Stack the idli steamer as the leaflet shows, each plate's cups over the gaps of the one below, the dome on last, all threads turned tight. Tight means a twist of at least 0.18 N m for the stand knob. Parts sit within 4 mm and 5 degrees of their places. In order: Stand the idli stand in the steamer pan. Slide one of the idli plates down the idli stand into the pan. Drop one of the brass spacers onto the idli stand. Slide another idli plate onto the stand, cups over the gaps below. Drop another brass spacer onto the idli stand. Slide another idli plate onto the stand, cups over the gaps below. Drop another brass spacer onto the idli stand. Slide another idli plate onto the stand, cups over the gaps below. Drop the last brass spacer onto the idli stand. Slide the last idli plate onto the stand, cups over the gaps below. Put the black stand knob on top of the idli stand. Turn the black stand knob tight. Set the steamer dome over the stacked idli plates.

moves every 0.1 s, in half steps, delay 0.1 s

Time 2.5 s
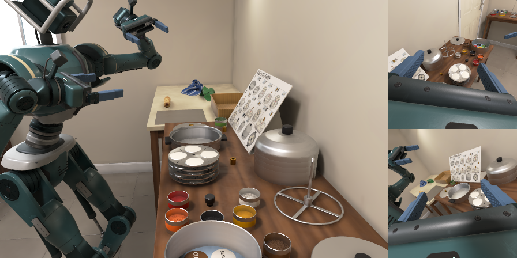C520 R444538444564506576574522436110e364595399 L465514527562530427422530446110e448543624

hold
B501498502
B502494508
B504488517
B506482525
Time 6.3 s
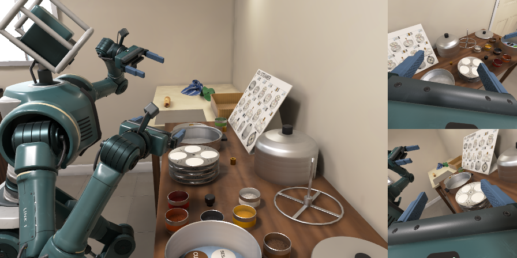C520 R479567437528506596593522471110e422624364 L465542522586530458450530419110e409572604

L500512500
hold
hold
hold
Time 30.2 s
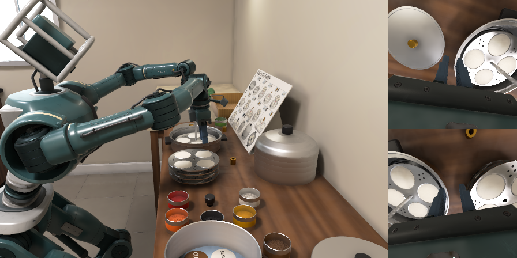C520 R511605507512599507522504403032e480555431 L499601568517598503510501400016e420558598

R558510468507472475500 L499470531505492465500
R558510468508474477500 L499470531505494468500
R554510470508474477500 L500470532505494468500
R549508473507476480500 L499470531505492465500
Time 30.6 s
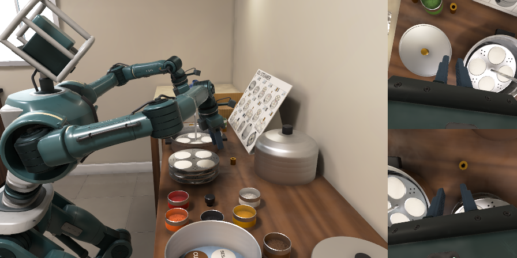C520 R522607501526595516540504408032e482556422 L498595574539592508515502401016e411559602

R537506479506482485500 L497468531505492465500
R523504487503490489500 L497468531505494468500
R510502494502496495500 L496470530505494468500
L497472527504494470500
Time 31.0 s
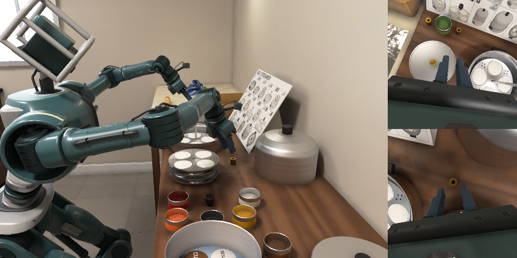C520 R531608496535590524553502415032e482559414 L498587582563576515521501402016e397564607

L498478522503494477500
R500500500500500500500 L498486513503496485500
R500500500 L498492505
hold
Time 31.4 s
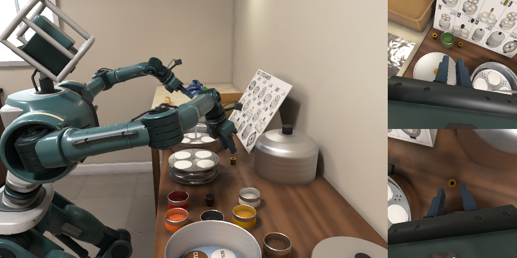C520 R531608496535590524553502415032e482559414 L497583586574565519525500403016e391566607

hold
hold
R504510503
R507522505
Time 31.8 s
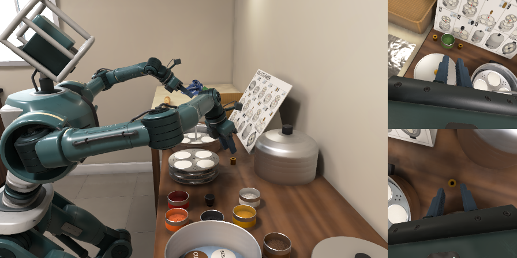C520 R531609496535590524553502415032e482559414 L497583586574565519525500403016e392566607

R509536509
R512546509
R514544508
R511534508
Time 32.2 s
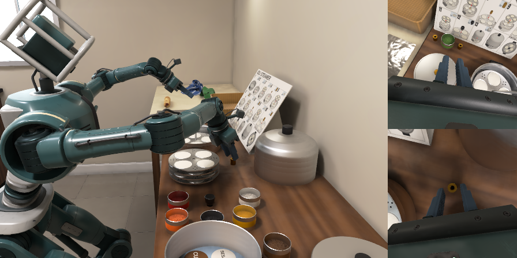C520 R534618498535590524553502415032e483564417 L497583586574565519525500403016e392566607

R506522503
R504514503
hold
hold
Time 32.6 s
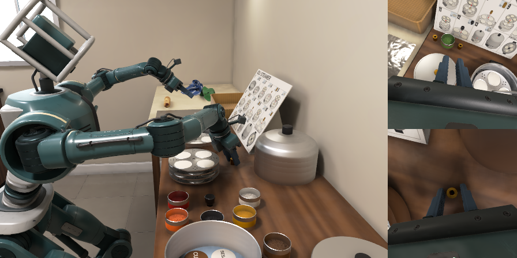C520 R535621499535590524553502415032e483566418 L497583586574565519525500403016e392566607

hold
R500498500500500500480
hold
hold
hold
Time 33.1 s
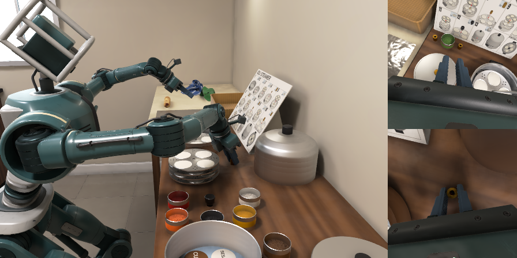C520 R535621499535590524553502415019e483566418 L497583586574565519525500403016e392566607

hold
R500498500
R498486501499498498492
R494470506
R485450518502496499500
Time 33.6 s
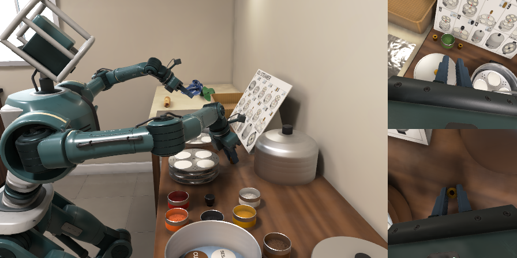C520 R534618500536590524554501416019e483564418 L497583586574565519525500403016e392566607

R475436533500492500500
R462430547500488500500
R455430555500484500500
R452432557500484500500
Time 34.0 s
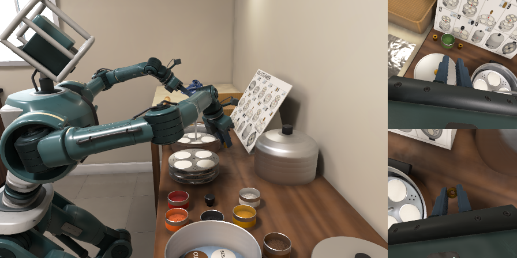C520 R528605507534590527560502420019e482559422 L497583586574565519525500403016e392566607

R451430560500484500500
R451432560500484500500
R453434559500484500500
R449440561500484500500
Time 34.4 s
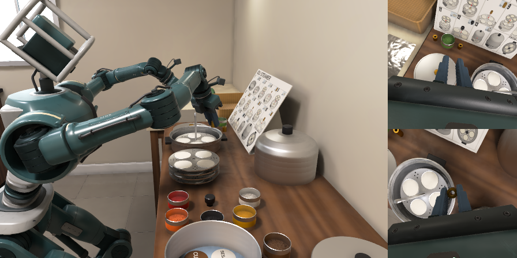C520 R517590520530590531569502428019e480552431 L497583586574565519525500403016e392566607

R447452564500486500500
R447470564500486500500
R449484561500488500500
R464496543500492500500
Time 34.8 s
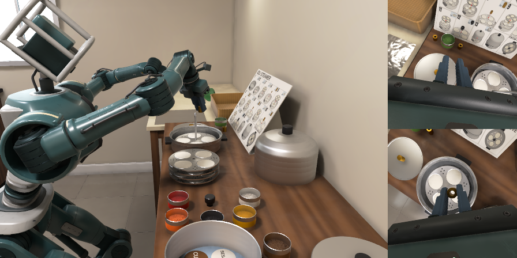C520 R503581536526590534577501437019e474547445 L497583586574565519525500403016e392566607

R481502524
R493502508501498502500
hold
R500500500
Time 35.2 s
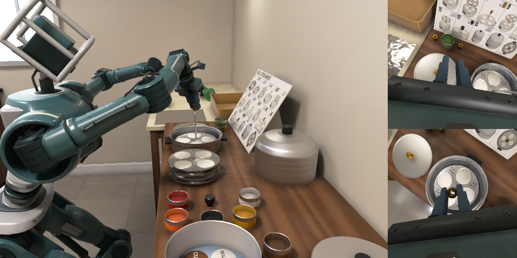C520 R501581539525590535579502438019e473547448 L497583586574565519525500403016e392566607

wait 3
R502502499
R503506501
R501512502
R501516502
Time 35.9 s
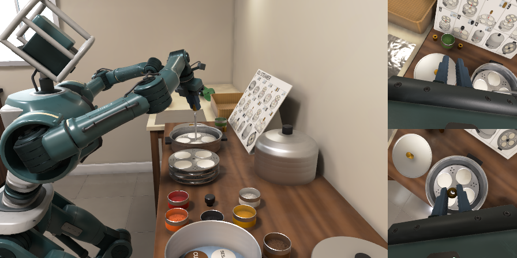C520 R501582539525590535579502438019e473548448 L497583586574565519525500403016e392566607

R501526502
R500538500
R500556500e509518488
R500570500
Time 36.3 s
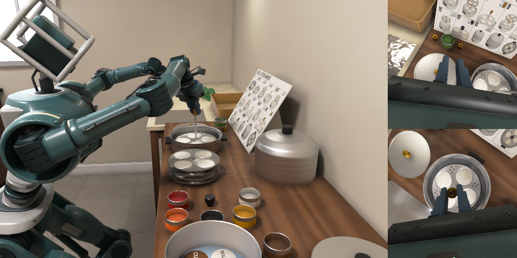C520 R501589539525590535579502438019e475551447 L497583586574565519525500403016e392566607

R500576500
R500580500
R500570500
R499556498
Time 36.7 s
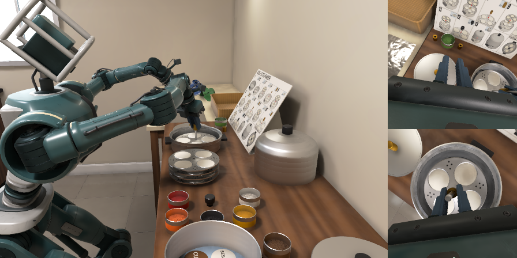C520 R501606539525590535579502438019e477558446 L497583586574565519525500403016e392566607

R499534498
R500518500502500499512
hold
hold
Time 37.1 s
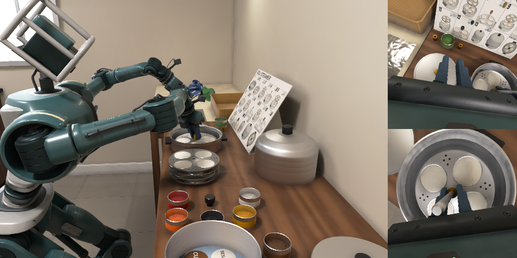C520 R501613539525590535579502438027e478561445 L497583586574565519525500403016e392566607

R500500500
hold
hold
R494492494 L499504487
R488484484 L496510468499500503500
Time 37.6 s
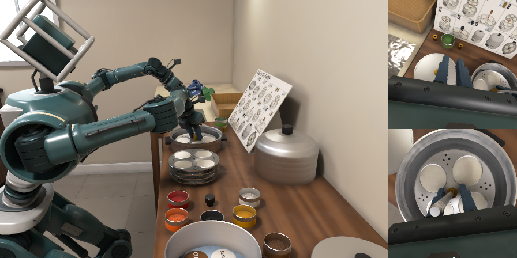C520 R500612539525590535579502438031e478560445 L497583585574565519525500403016e392566607

R482472469 L493516442498500505500
R481466453499504498497 L490522421498500505500e535482492
R487466436501510497500 L489526410498498505500
R497468421503514496494 L487526404498498505500
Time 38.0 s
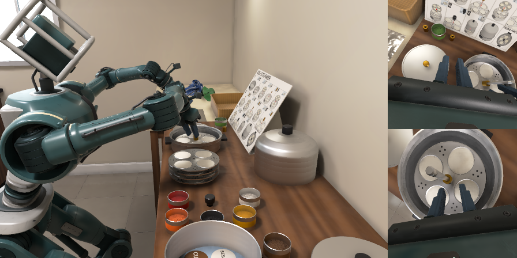C520 R497606529528589535576501435028e480555434 L495588569571568518525500403016e399562606

R507472411504518495500 L489528403498500508500
R512476404503522494497 L488528401498500508500
R516484402503522494500 L491528402498500508500
R516490402503522494496 L492526404497500506500e578478459
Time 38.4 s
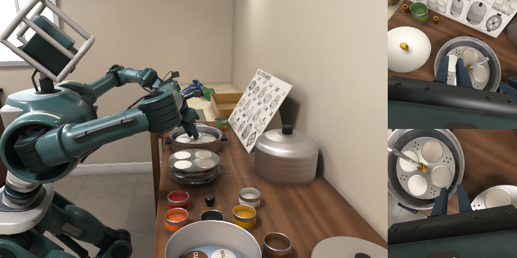C520 R499600508538587533566500425020e480550415 L493594547567572518525500403016e415559600

R515494400503522494500 L496528403497498506500e583474447
R513498401503522494500 L499526404499498507500e587480438
R514500398503524494500 L500528402498500508500
R515502400503524494500e472500417 L498528402498500508500
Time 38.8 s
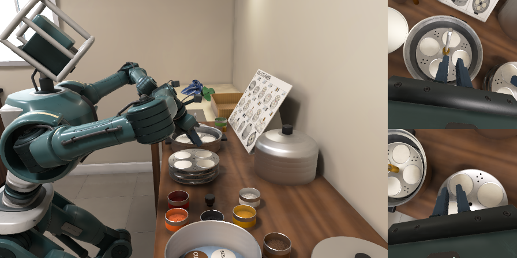C520 R502600488546584529553500415016e478550400 L492599528563576518526500404016e430555591

R516506402503522494500 L499524409497500506500
R514510403503522494500 L500522415498500505500
R513514405504520495500 L500518436498500505500
R512512411504520495500 L499512457
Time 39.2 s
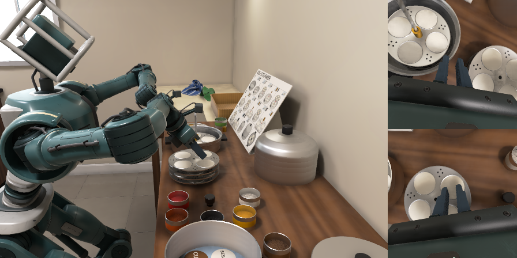C520 R506602464556580522536501407016e469554377 L492605507559579517527500404016e447555572

R508510433502516495500 L498506480
R506508458501510497500 L500502496
R503504480
hold
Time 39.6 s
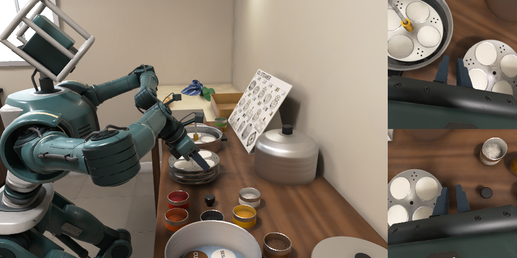C520 R508603453559578519529502404016e464557369 L492606505559579516527500404016e449556570

hold
hold
hold
R500506500 L502506499
R498514501e501498502 L503516496
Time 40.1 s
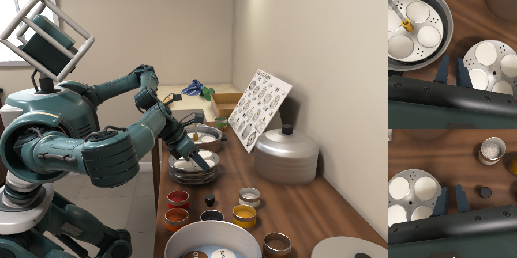C520 R508604453559579519529501404016e464557369 L492606505559579516527500404016e449556570

R498522501 L503522496
R498524501499502498500 L501522497
R498520501 L501520497
R499514503500500500500 L502514499
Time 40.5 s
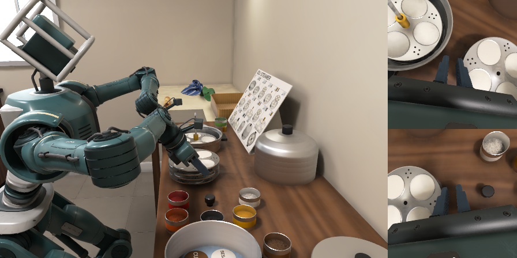C520 R508608453560578518528501404016e465558370 L493611504558579516527500404016e450558569

L500506500
R500502500
hold
hold
R499500503 L501500497
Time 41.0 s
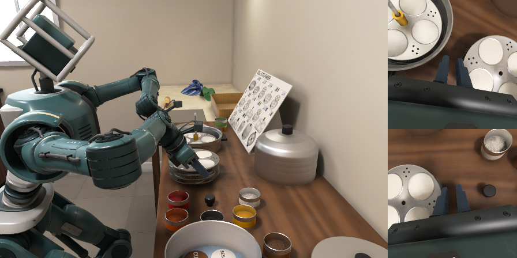C520 R508609454560578518528501404016e465558370 L493612504559579516527500404016e450559569

R497500506 L503500494501500502500
R496500509503500501500 L502500492
R498500508 L502500492
R498494505 L502494495
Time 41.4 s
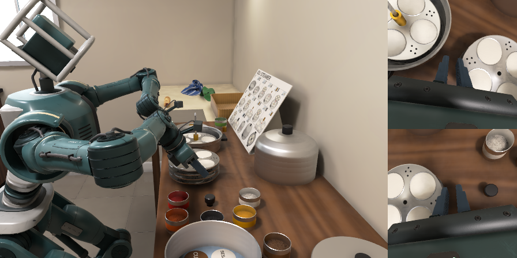C520 R507609455559578519528502404016e466558371 L493612503558580517527501404015e451559567

R499486507 L501486497
R498468517500498500500 L500468509e490478506
R498452529 L500452521499500498500
R500442546 L501442538
